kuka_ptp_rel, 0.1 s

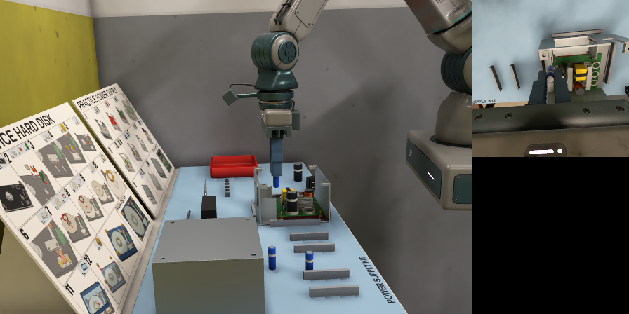R joints -10 32 20 113 -17 38 30, 480 203 125, 0 0 -100, 18 -98 0, 10. Torso joints 547. Base. Camera 421 1097 369, 15 -96 -24, -99 -14 -3

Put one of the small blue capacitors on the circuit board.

PTP_REL {A1 3.32, A2 -0.84, A3 0.30, A4 2.10, A5 -0.29, A6 -1.21, A7 -2.46}
GRIP(0.2)
